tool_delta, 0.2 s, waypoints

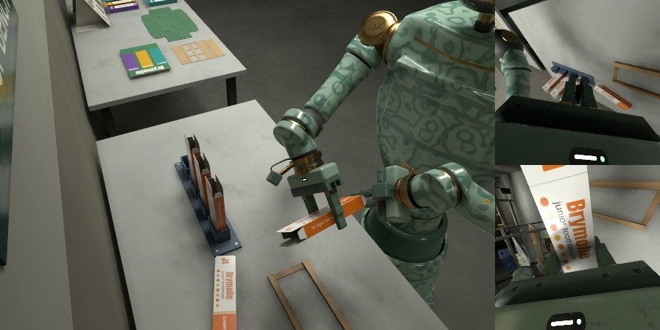R 161 618 475, 34 70 -63, -54 69 48, 53. L 242 639 558, -55 69 47, -10 50 -86, 10. Base. Camera 847, -1 68 73, 100 2 0

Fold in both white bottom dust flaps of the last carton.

R496500501500499498496 L495508498500500500501 B500500500
